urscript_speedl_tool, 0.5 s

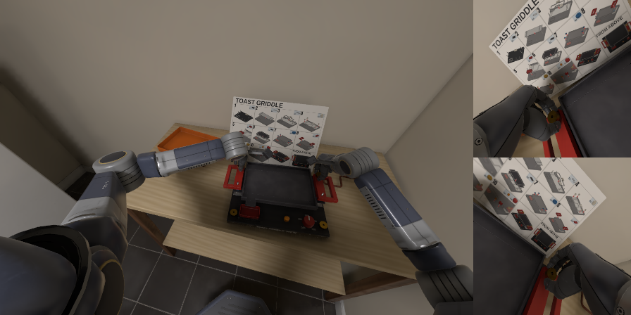R 326 527 423, 3 100 3, 16 -4 99, 18, tips 15 31 124, 21 64 125, 4 65 125, -13 60 121, -28 62 109. L 20 527 473, -2 100 1, -16 1 -99, 19, tips 15 -30 124, 21 -63 125, 4 -64 125, -13 -58 122, -27 -60 110. Base. Camera 628, 0 71 70, 100 0 0

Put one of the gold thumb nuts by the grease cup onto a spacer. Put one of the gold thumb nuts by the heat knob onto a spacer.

speedl(in_tool([0.000, 0.000, 0.000, 0.00, 0.00, 0.00]), a=5) # right
rq_move(185) # right
set_thumb([-0.003, -0.030, 0.005]) # right
set_index([0.001, 0.024, 0.004]) # right
set_middle([-0.002, 0.021, 0.004]) # right
set_ring([0.000, 0.008, 0.000]) # right
set_little([0.000, 0.010, 0.000]) # right
speedl(in_tool([0.000, 0.000, 0.000, 0.00, 0.00, 0.00]), a=5) # left
rq_move(184) # left
set_thumb([-0.001, 0.027, 0.005]) # left
set_index([0.001, -0.020, 0.004]) # left
set_middle([-0.001, -0.018, 0.003]) # left
set_ring([0.000, -0.010, 0.000]) # left
set_little([0.000, -0.010, 0.000]) # left
set_base([0.000, 0.000, 0.000])
